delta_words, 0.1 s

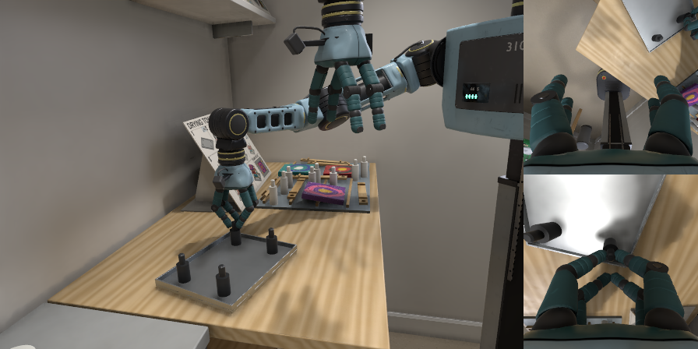R -77 312 768, 0 100 0, -96 0 28, 8, tips 18 -12 131, 19 12 130, -19 6 129, -19 -7 129. L 122 70 562, 0 100 0, -34 0 94, 112, tips 19 66 131, 19 -66 131, -19 -66 131, -19 66 131. Base. Camera 372, -2 26 96, 100 6 0

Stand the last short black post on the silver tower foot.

R down 1 tipaway 0 open 8t500495500i500505500m500505500r500495500 L right 0 tipaway 0 B500500500
